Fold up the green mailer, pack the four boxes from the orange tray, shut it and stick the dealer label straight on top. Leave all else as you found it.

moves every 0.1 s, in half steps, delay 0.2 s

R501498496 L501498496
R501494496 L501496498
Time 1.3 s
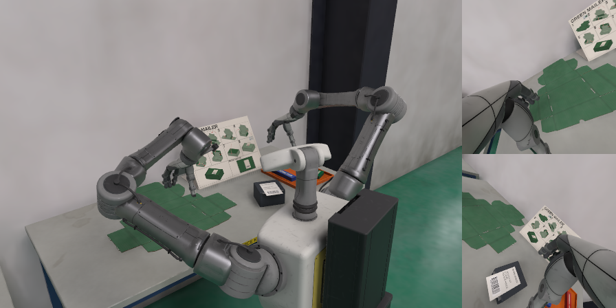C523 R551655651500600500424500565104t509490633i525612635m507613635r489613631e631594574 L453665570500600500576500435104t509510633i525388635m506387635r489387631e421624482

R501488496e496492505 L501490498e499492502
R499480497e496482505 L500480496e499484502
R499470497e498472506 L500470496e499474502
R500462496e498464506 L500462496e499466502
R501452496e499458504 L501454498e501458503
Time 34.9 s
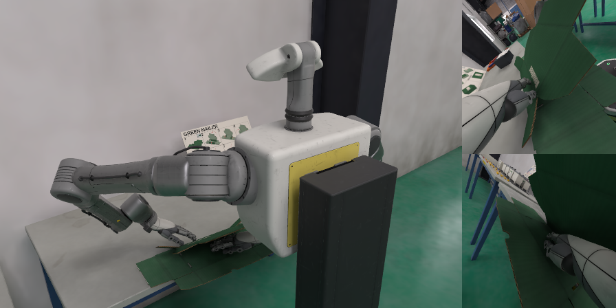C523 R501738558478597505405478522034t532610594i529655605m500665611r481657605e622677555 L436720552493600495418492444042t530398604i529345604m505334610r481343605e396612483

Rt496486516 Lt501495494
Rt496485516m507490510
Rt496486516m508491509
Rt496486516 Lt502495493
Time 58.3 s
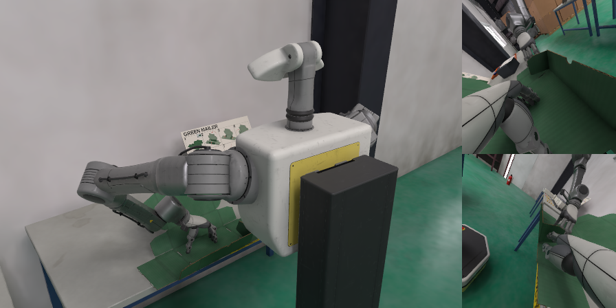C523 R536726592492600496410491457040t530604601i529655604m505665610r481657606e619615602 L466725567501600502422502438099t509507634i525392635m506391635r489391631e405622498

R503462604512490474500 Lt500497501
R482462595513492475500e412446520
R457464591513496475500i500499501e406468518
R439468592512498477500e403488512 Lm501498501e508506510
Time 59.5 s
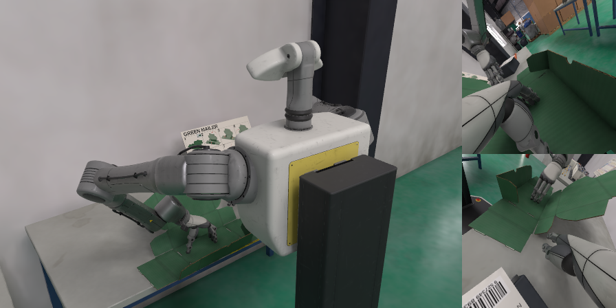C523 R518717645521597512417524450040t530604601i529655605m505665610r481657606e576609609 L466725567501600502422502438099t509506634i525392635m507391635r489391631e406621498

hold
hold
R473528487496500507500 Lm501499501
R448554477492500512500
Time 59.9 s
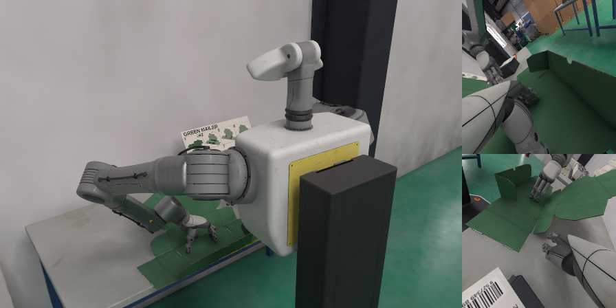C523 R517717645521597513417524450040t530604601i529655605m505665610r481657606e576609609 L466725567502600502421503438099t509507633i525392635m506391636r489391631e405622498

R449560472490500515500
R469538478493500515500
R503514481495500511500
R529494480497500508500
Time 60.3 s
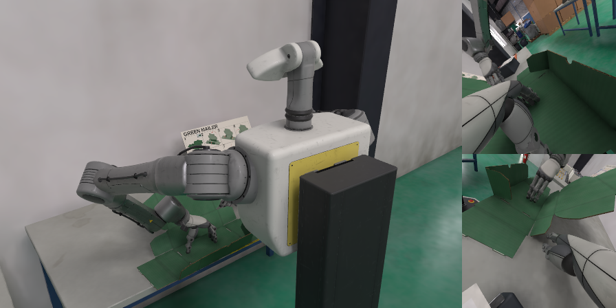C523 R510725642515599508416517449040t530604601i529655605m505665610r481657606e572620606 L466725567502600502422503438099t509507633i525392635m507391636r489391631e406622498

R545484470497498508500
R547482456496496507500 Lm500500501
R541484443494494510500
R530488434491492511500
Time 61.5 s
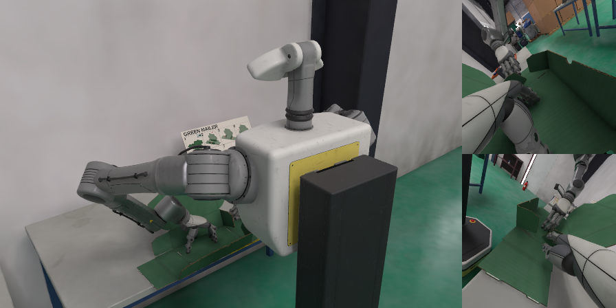C523 R517724613494600496420493441039t530604601i530654605m504665611r481657606e597618607 L466725567501600502421502438099t509507633i525392635m506391635r489391631e406622498

R458512462m500501499r499501498 Lm501500502
R457514485
R469510497m500499501 Lt501496502
Rr499500500
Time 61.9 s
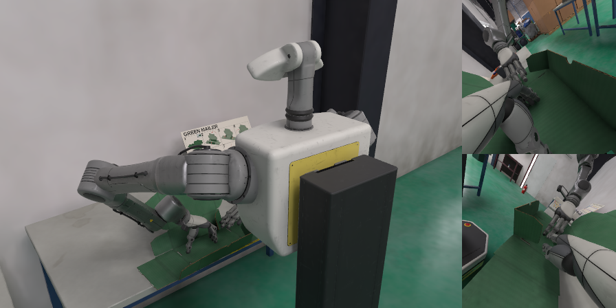C523 R509727602492599494421490440041t530604601i529655604m505666609r481656606e593623606 L466725567501600502422502438099t509507633i525392635m506391634r489391631e406621499

R500500500
Rr500499501
Lm501500502
hold
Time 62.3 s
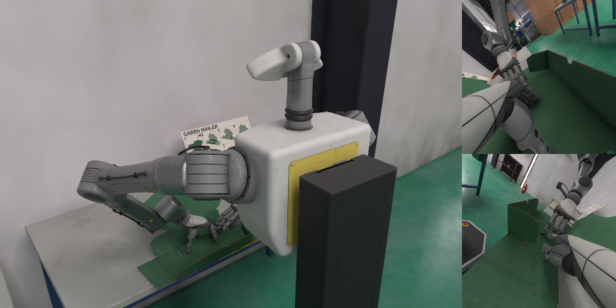C523 R505728602492599494421490440040t530604601i529655605m505665610r481657604e589624606 L466725567501600502422502438098t509506634i525392635m507391635r489391631e406621498

hold
R505498503 Lt500497500
R529490525r499499501
R556482550500502500500e530480505
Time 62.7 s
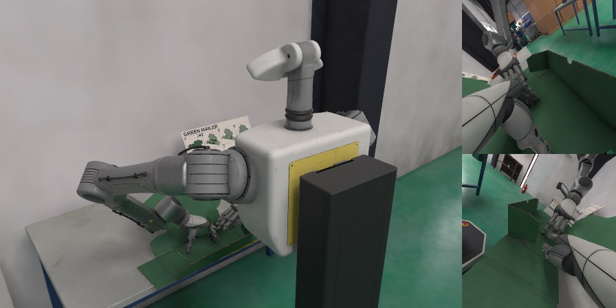C523 R505728602492599494421490440040t530604601i529655605m505665610r481656605e589624605 L466725567501600502422503438098t509506634i525392635m507391635r489391631e406622498

R568486569499508502500
R568494569498514503500
R581500544496524507500r500501500
R600502514495532508500
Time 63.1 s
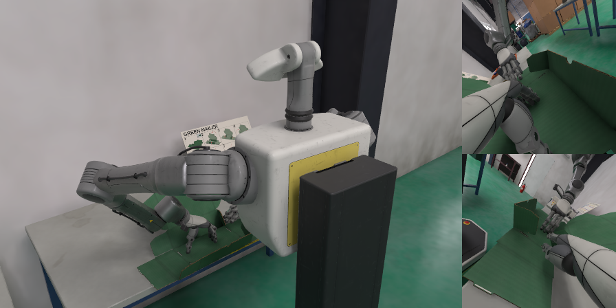C523 R516726613491599494419489443040t530604601i529655605m505665610r480656606e596621606 L466725567501600502422502438099t509506634i525392635m507391635r489391631e406622498

R626506473494534510500r501500500 Lm500501501
R633508451495532511500r501501499
R592506459497522508500
R536502480r500500499
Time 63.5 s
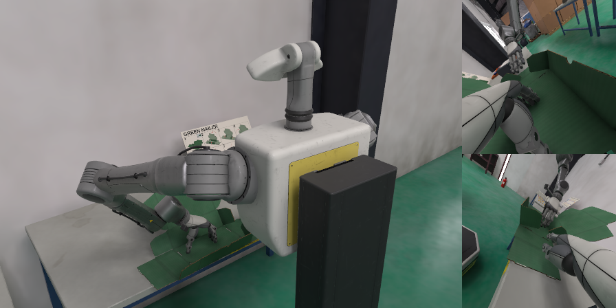C523 R537726613483598493409482462040t530604601i529655605m505665610r481656606e617622601 L466725567501600502422503438099t509507634i525392635m507391635r489391631e405622498

Rr500500499
Rr499500500
Rr500500501 Lm501500501
R501500498r500499501
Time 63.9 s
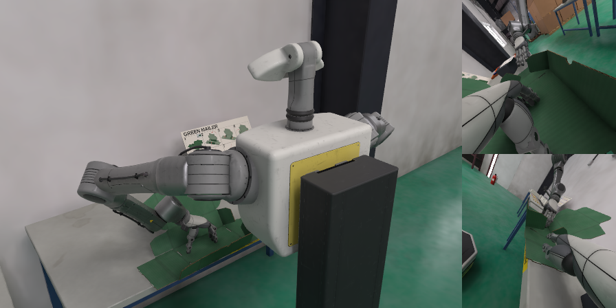C523 R545727610480598494408479468040t530604601i529655605m505665610r481657604e631623594 L466725567501600502422502438099t509506634i525392635m506391635r489391631e406622498

R516502475499506502500
R541502431498516506500
R559504400498524511500r500499500
R559508393498528511500r500499500
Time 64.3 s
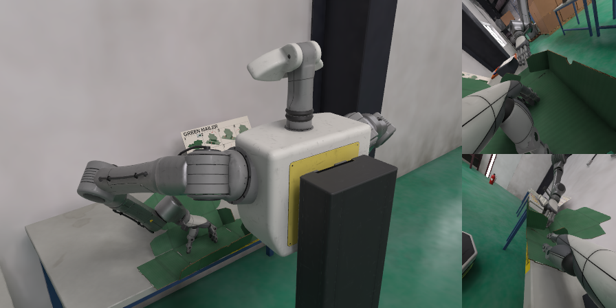C523 R547727607479598493407478471040t530604601i529655605m505665610r481654608e632623593 L466725567501600502422502438099t509507634i525392635m506392635r489391631e406621498

R546516401497526512500r500503496 Lm501500502
R531524411499522513500
R518546419499516513500
R509576430500508512500
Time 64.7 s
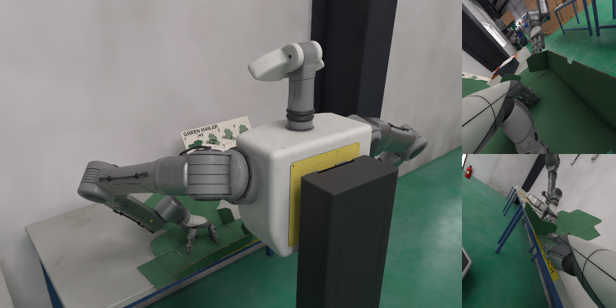C523 R557729587471596496405471489040t530604601i529655605m505665610r482651611e653629575 L466725567501600502422502438099t509506634i525392635m506391635r489391631e406622498

R494592449501502510500
R479590477501500506500
R465564499501500503500
R459530509 Lt500498501
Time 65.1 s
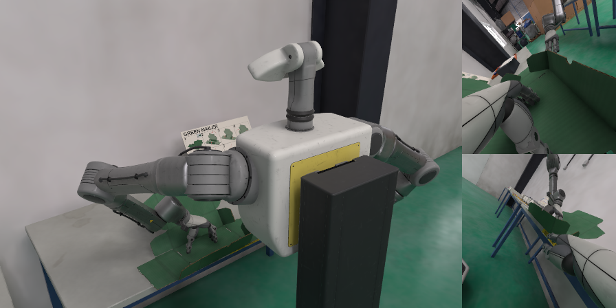C523 R558745574463593497407463494040t530604601i529655605m505665610r482653610e657645558 L466725567501600502422502438098t509506634i525392635m506391636r489391631e406622498

R458504514 Lm501500501
R457490515
R465488511
R481492504 Lt500498500
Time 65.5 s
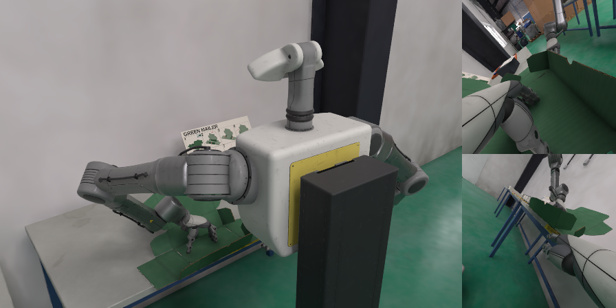C523 R550751576462593497408462494040t530604601i529655605m505665610r482653610e650654558 L466725567501600502422503438098t509506634i525392635m506392636r489391631e406622498

hold
Lm501499501
hold
R502492501 Lt500498500
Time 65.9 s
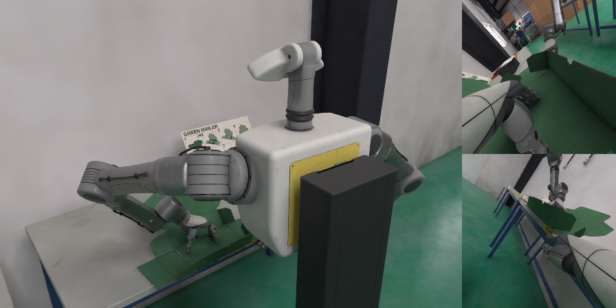C523 R546749578463593497408463494040t530604601i529655605m505665610r482653610e648655561 L466725567501600502422502438099t509506634i525392635m506392635r489391631e406622498

R503476502
R502464504499498502500
R500462504500496504500
R498464515500490507500m499501499
R497466527500482507500m498503497
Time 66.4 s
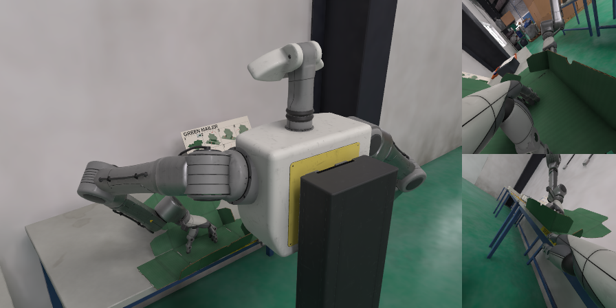C523 R547745578462593497408462493040t530604601i529655605m506665611r482653610e650652562 L466725567501600502422502438099t509506633i525392635m506391635r489391631e406622498

R499468547498478506500m497504495r499504495
R500470559497478505500m495504495r499505493
R503472570498480503500m496503496r499506492
R504474576498482503500m496501499r499507490 Lm502500501
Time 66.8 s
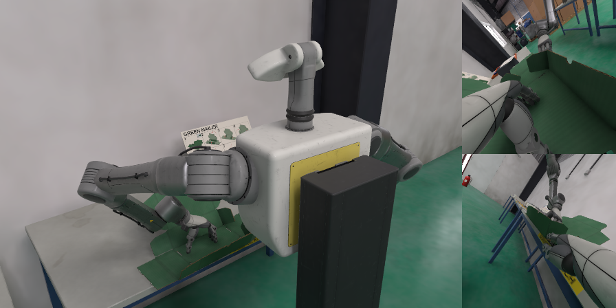C523 R547739583459591493410459483040t530604601i529655605m507664612r482651611e647645571 L466725567501600502422502438099t509506633i525392635m506391635r489391631e406622498

R500474578498482503500m497500500r499507489
R493470578498482503500r498508488 Lt500499501m503500501
R480466577498478503500m497498503r499509487
R465462575497472505500m496497504r500510487 Lm503503501
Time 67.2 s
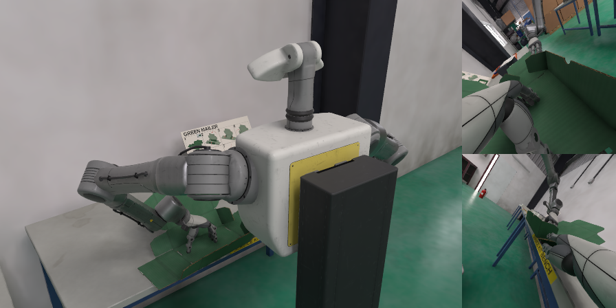C523 R547734597459590487415457471042t530604601i529655605m505669606r481650613e639639582 L466725567501600502422502437098t510505634i525392635m505390635r489391631e406621499

R451456562496466507500r501510488 Lt500502500m503504501
R441450541494462506500m495494507r502511488 Lt500502499m503505501
R435450509493468507500m494494507r502512487 Lt500503499
R433454479492482509500m494494507r503511487 Lt500499500i500502501m501502501
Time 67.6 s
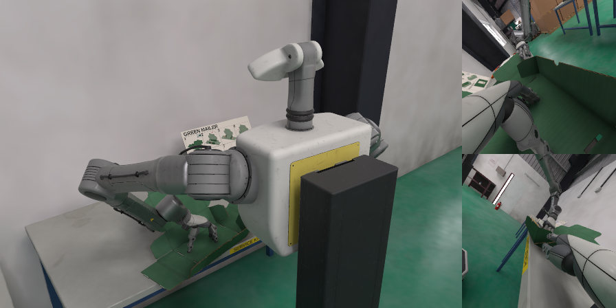C523 R542728611460589478423454455042t530604601i529655605m507670605r479652608e623637592 L467725568501600502422501438098t510504635i525392635m506388635r489391631e406621499

R435464457492494509500m493494506r503509489e475498510 Lt500492501i500504501m500504501
R433474448492498509500m492495505 Lt500493502m501503501
R439478454491500511500m491497503r503503496 Lt500494501i500502500
R451476464488502511500r503501499 Lt500495501m502503501
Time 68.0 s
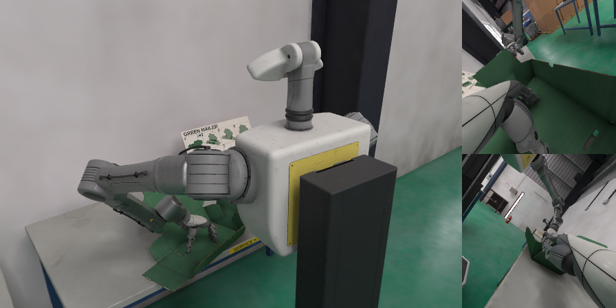C523 R529719608460586468434448446040t530604601i529655605m508665611r480660599e613636597 L466725567501600502422502437099t509506634i525393636m505389635r489391631e406621499

R462470474488504511500m490502498r501500501 Lt500496501
R468468475m491503497r501499502 Lt500496501
R466474476495502504500r500498503 Lt500497500i500499500
R461484473m491505494r500498503 Lt500498500m502502501
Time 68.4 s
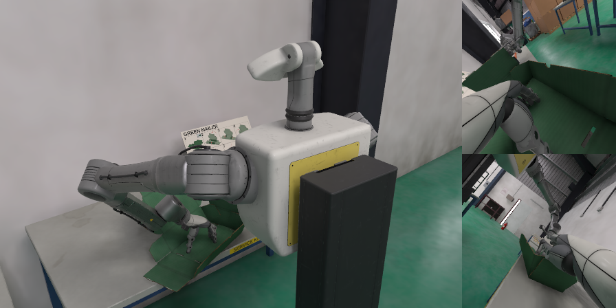C523 R520715600454580462438440449037t530604601i529655605m506659617r482663596e611637597 L466725567501600502422501438097t509505634i524395636m504389634r489391631e406621499

R457498468499502497500m492507493r499498503 Lt500498500
R457508468505502492500m492507492r499497504
R459512472513502480500m493505494r499496506 Lt500498500i501499500
R469514478523502467500m493503495r499495506 Lt500499500
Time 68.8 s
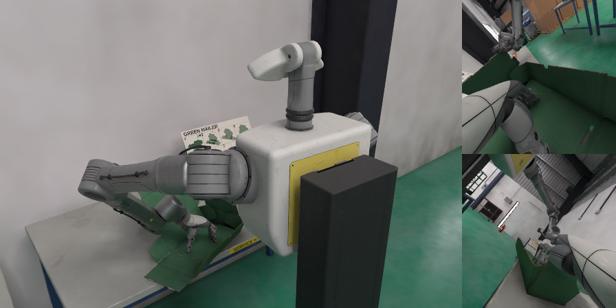C523 R513712595452579461439439449038t530604601i529655605m504661615r482662599e610638597 L466725567500600502422501438098t509506634i524393636m504389634r489391631e406621499

R481510485523502467500m496501498r498494507
Rm497500500r497494508
Rm502498502r497493508
Rm504498503r497492509
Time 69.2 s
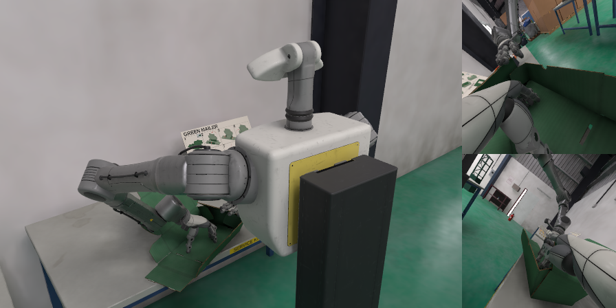C523 R507715591466590473431456442041t530604601i529655605m497668607r483660601e606632600 L466725567500600502422501438099t509506634i525393636m504389634r489391631e406621499

Rm508498503
Rr497494506
Rm504499501
Rr497496504
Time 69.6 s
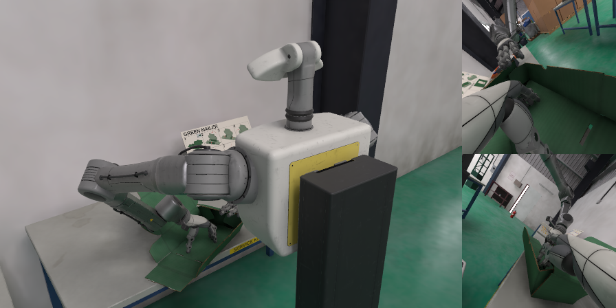C523 R507715591468591474430458442041t530604601i529655605m501666609r482656606e606631601 L466725567500600502422501438099t509506634i525393636m504389634r489391631e406621499

hold
R501500503r497497503
R505484515r497498502
R511464528
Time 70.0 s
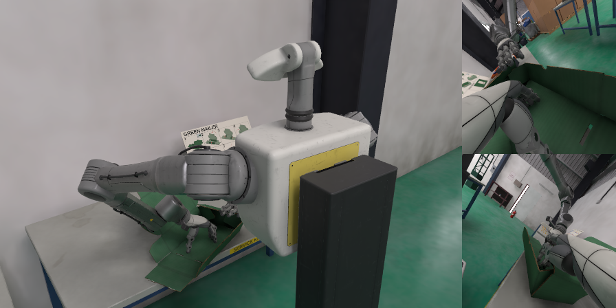C523 R507715591468591474430458442040t530604601i529655605m505665610r481655607e606631601 L466725567500600502422501438099t509506634i525393636m504389634r489391631e406621499

R518452535501502498500
R528452534502504497500r499499501
R541450528503518492500r501500500
R553448522505534489500r502502498
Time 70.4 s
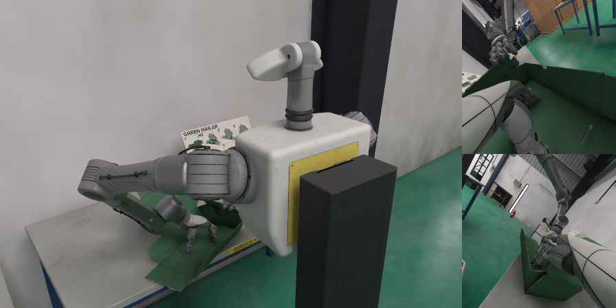C523 R509709596468591474430459442040t530604601i529655605m505665610r478654608e608626602 L466725567501600502422501438099t509506634i525393636m504389634r489391631e406621499

R572448510507544488500r502503497
R579452503507544488500
R555468499504528493500
R520488498
